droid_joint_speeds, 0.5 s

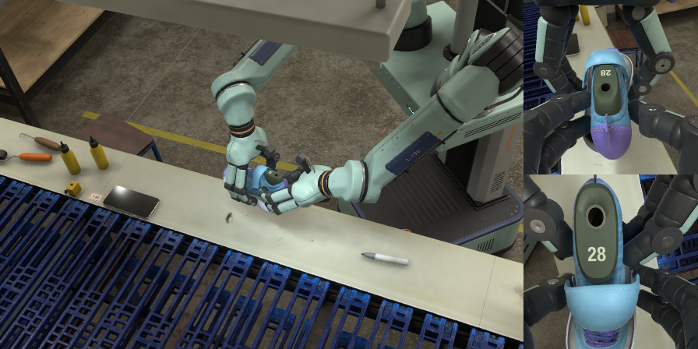R joints -39 79 -27 34 -6 89 -28, 685 221 127, -1 21 -98, 89 46 8, 61, tips 0 -48 176, 15 33 178, -15 38 178. L joints 43 33 24 108 35 39 -45, 646 260 152, 46 -68 -57, -84 -53 -4, 35, tips 0 28 175, 15 -28 177, -15 -29 177. Torso joints 444. Camera 918 1182 1302, -17 -64 -75, -93 36 -10

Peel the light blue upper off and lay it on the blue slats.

[0.00, 0.00, 0.00, 0.00, 0.00, 0.00, 0.00, 0.69, 0.000, 0.000, 0.000, 0.000, 0.000, 0.000, 0.000, 0.000, 0.000, 0.16, 0.04, 0.06, -0.09, -0.12, 0.31, -0.19, 0.87, 0.000, 0.000, 0.000, 0.000, 0.000, 0.000, 0.000, 0.000, 0.000, 0.000]
